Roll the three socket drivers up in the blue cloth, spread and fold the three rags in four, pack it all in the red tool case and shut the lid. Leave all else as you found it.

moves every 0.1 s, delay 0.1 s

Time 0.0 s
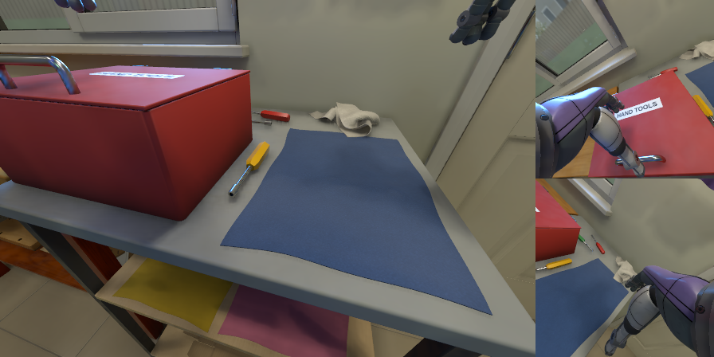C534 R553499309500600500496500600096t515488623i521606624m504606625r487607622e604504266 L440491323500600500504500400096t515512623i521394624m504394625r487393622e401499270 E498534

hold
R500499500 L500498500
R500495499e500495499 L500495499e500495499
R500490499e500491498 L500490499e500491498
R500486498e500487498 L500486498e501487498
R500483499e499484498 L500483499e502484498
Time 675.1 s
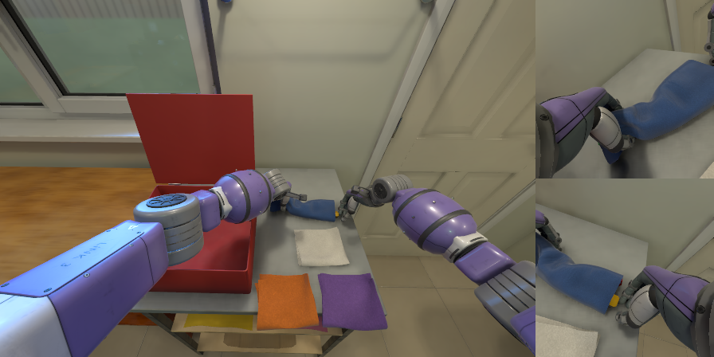C542 R563645364472595484512520597014t515532624i521561626m504561625r487562622e590582276 L513646377504600499479500402026t516471623i521430625m504430625r487430622e458572301 E500542

hold
hold
Lt500491498r500504500
L500500499500500499500i500505499
L499500498m500503499
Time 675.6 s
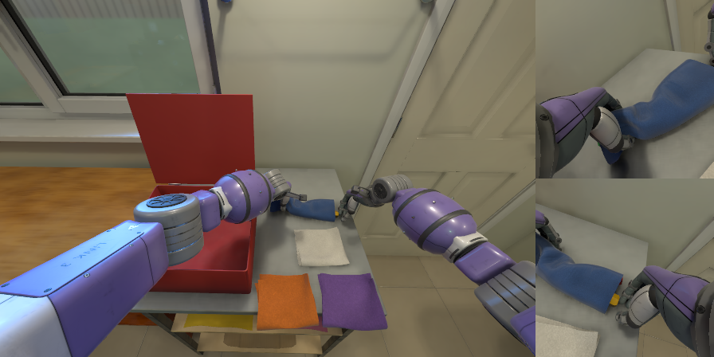C542 R563645364472595484512520597014t515532624i521561626m504561625r487562622e590582276 L513646377504600499479500402025t516472624i521431625m504431625r487431622e458572301 E500542

L499501498
L499501498499499500500t500491498r501504499
L499500498e498497501
L499500498500499500500e497497502
Lt500491498
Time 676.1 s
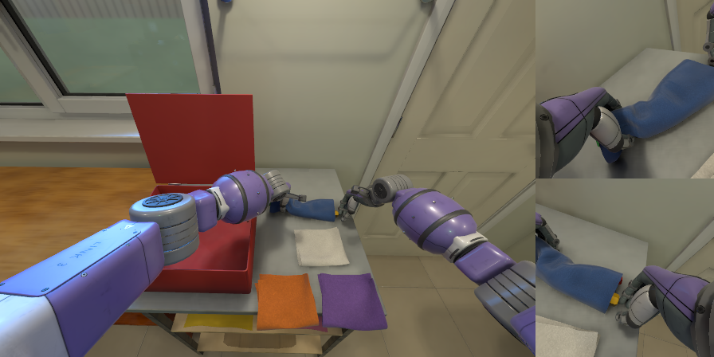C542 R563645364472595484512520597014t515532624i521561626m504561625r487562622e590582276 L512647376504600499480500402023t516470624i521432625m504433625r488432622e456572301 E500542

L500500498500499499500i500505499r500503499
hold
L500500498500499500500m500502500
Lt500495499i500504500
L500500498500499500500r500501500
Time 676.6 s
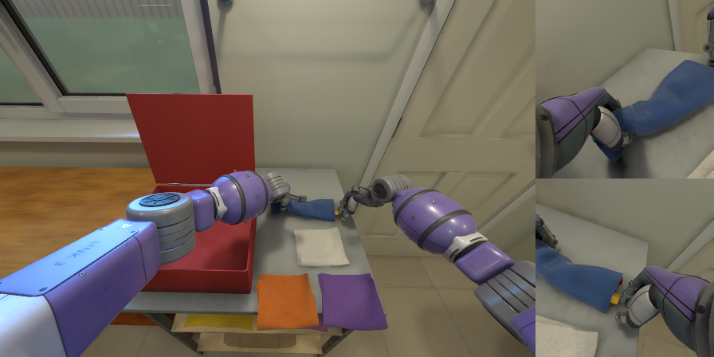C542 R563645364472595484512520597014t515532624i521561626m504561625r487562622e590582276 L512647375505600499481500402015t516465622i521434624m504435624r488435621e455571302 E500542

Lt500496499i500504499m500502500
L499500499i500504499
Lt499499500i500502499m500501500
Lt499502501i500501500
Lt499503501i500500501m500499500
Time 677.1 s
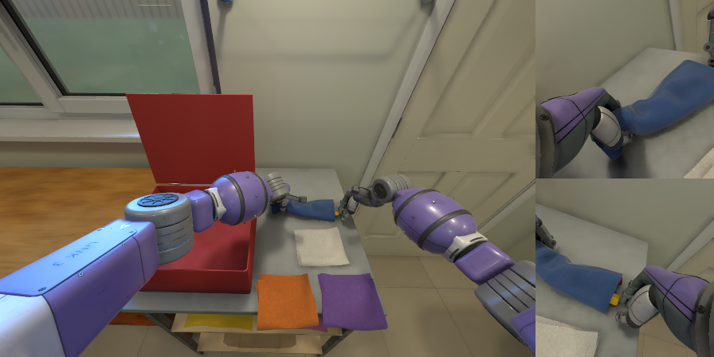C542 R563645364472595484512520597014t515532624i521561626m504561625r487562622e590582276 L512647375505600499482500402013t516463622i521435624m504436624r488436621e454572301 E500542

Lt499503501
hold
Lm500500501
Lt500501501
Lt500501500
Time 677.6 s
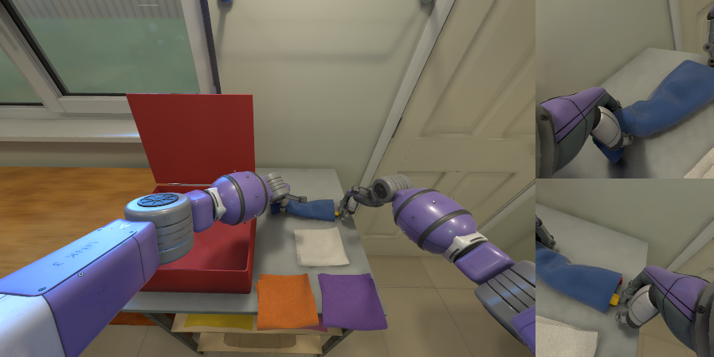C542 R563645364472595484512520597014t515532624i521561626m504561625r487562622e590582276 L512646375505600499482500402017t515467624i521435626m504435625r488436621e454572302 E500542

L500500499500499500500t500501500
L499500498500498500500i500503500m500502500r500501500
L499501497500497500500i500501500m500501500r500502500
L499501497500497499500t500495499i500503499m500502499r500505500
L499500497500497499500t501490498i500506498m500502499
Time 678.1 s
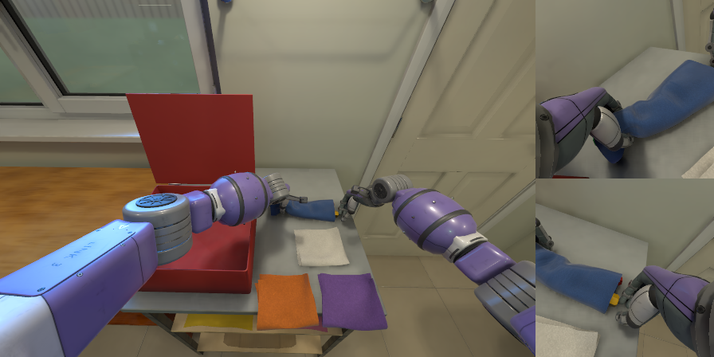C542 R563645364472595484512520597014t515532624i521561626m504561625r487562622e590582276 L512647374505600499485500401018t515469624i521435626m504437625r488437622e454572301 E500542

L498500496499497499500t501488497i500507498m500503499r500504500
L498500496499496500500
L498500496500496500500
L499500497500497499500i499505499m500501500r500501500
L498500496500497499500
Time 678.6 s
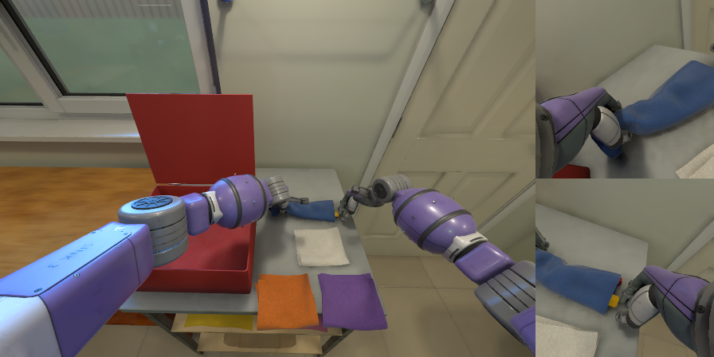C542 R563645364472595484512520597014t515532624i521561626m504561625r487562622e590582276 L511647372507600499491500400008t516462623i521438625m504439624r488441622e452573301 E500542

L499500496500496499500t500495499r500502500
L499500495500496499500m500501500
L498500495500497499500
L498500496500497500500m500501500
L499500497500497500500t500497499
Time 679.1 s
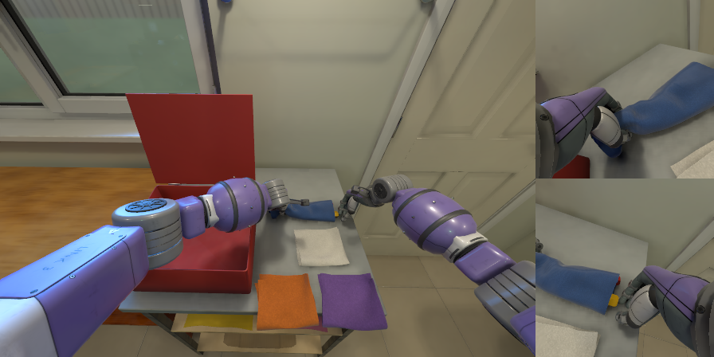C542 R563645364472595484512520597014t515532624i521561626m504561625r487562622e590582276 L510647370508600500497500400007t516461623i521438625m504440625r488442622e449574300 E500542

L500500498t500498500i500504499r500502500
Lt500499500i500503499
Lt500499500
Lt499500500i500502500m500499500
Lt500501500
Li500501500
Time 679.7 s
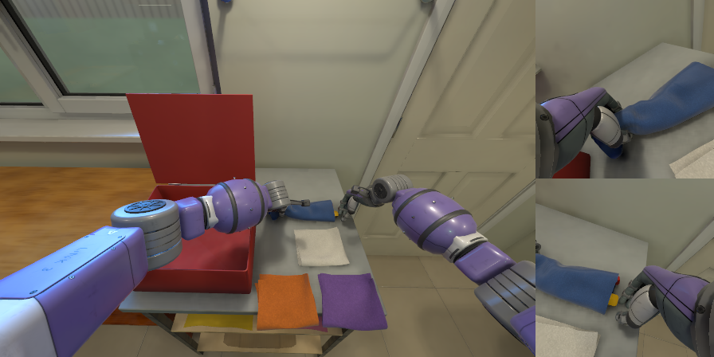C542 R563645364472595484512520597014t515532624i521561626m504561625r487562622e590582276 L510647369508600500499500400009t515463624i521438625m504440625r488443622e449574300 E500542

hold
Lt500500501
Lt500498500i500502500
Lt500494498i500504499m500501500
R501500499500499500500 Lt501489496i500507498m500503499
R501500499500498500500
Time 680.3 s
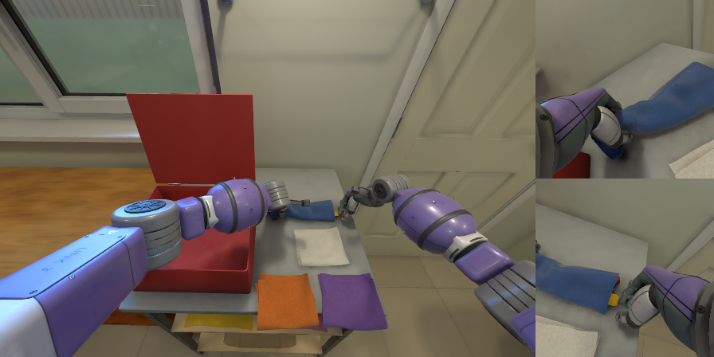C542 R563645364472595484512520597014t515532624i521561626m504561625r487562622e590582276 L510647369508600500499500400009t515463624i521439625m504440625r488444622e449574300 E500542

R501500499500497500500
hold
R500500499500498500500
R500500499500498500500
R501500499500498500500
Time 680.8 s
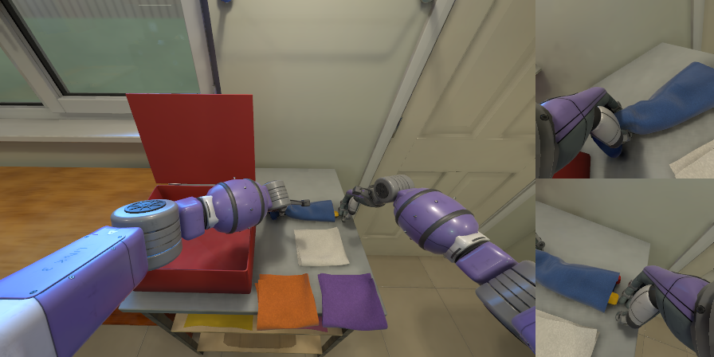C542 R563645363473595483508520598014t515532624i521561626m504561625r487562622e590582276 L510647369508600500499500400006t516461623i521439625m504441624r488444622e449574300 E500542

R501500500500498500500
hold
R498500500500499500500
R498500500499499500500
R497500500
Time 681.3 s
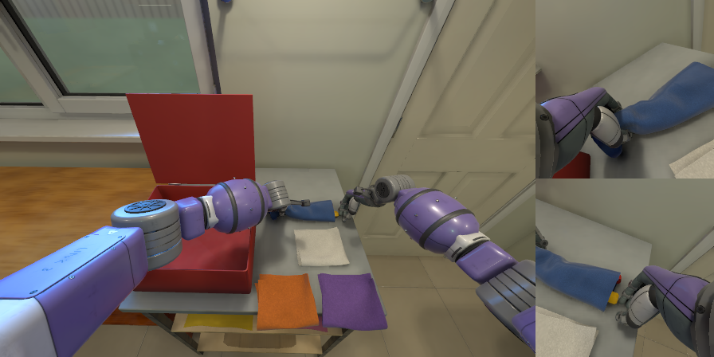C542 R563645363473595482506520598014t515532624i521561626m504561625r487562622e590582276 L510647369508600500499500400006t516461623i521439625m504441624r488444622e449574300 E500542

R496500500500499500500
R495500500
R494500500
R495500500
R496500500500499500500i500500499
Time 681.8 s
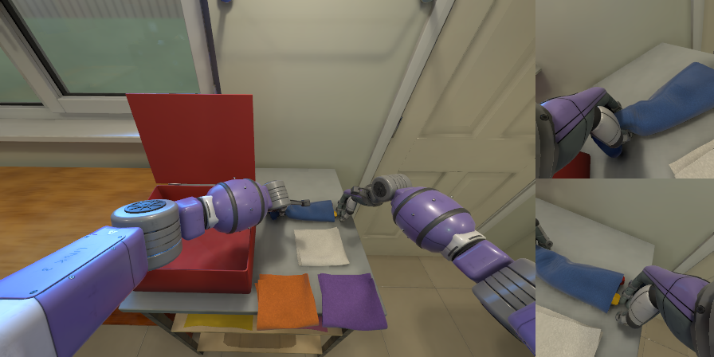C542 R561644363473595481504521598014t515532624i521561626m504561625r487562622e590582276 L510647369508600500499500400006t516461623i521439625m504441624r488444622e449574300 E500542

hold
R499500500
hold
hold
R497500500
R495500500i501501501
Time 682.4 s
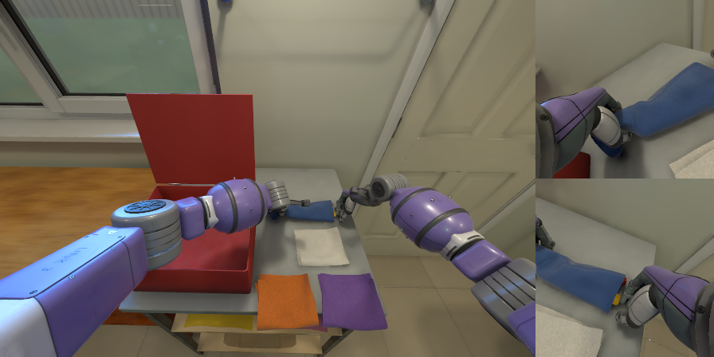C542 R560645363474595481504521598014t515532624i521561625m504561625r487562622e589582277 L510647369508600500500500400006t516461623i521439625m504441624r488444622e449574300 E500542

R494500500
R495500500
R495500500
R496500500
R497500500
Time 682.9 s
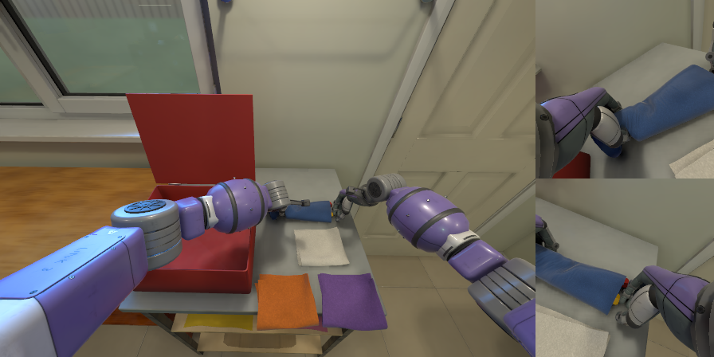C542 R558645363474595481504521598015t515532624i522562626m504561625r487562622e588583277 L510647369508600500500500400006t516461623i521439625m504441624r488444622e449574300 E500542

R498500501
R501500501
R505499502i499500500
R508499502
R510499503
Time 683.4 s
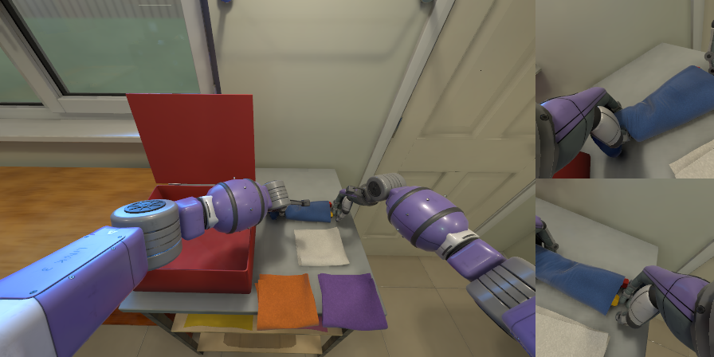C542 R558644364473595481504521598015t515532624i521562626m504561625r487562622e588583277 L510647369508600500499500400006t515461623i521439625m504441624r488444622e449574300 E500542

R510499503
R508499505
R505500508
R502500512500498500500t500501500i500499500
R500500516500497500500
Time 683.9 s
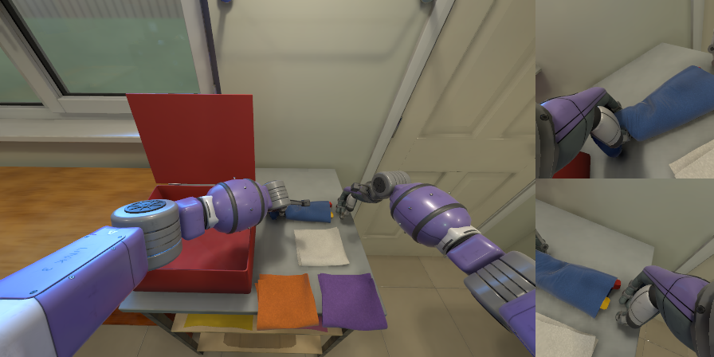C542 R562644367473594481503521598015t515532624i521562626m504561625r487562622e588581279 L510647369508600500499500400006t515461623i521439625m504441624r488444622e449574300 E500542

R499500518500496500500
R500501515500496500500
R500501512500497500500
R500501506501498500500
R498500502
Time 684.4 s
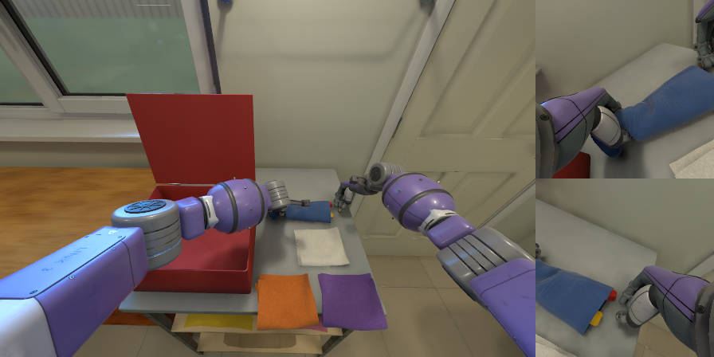C542 R562644374474594479497521598013t515533624i521561626m504561625r487562622e580578288 L510647369508600500499500400006t515461623i521439625m504441624r488444622e449574300 E500542

R497500499500499500500
R495500499
R494500500
R494501500
R494501500
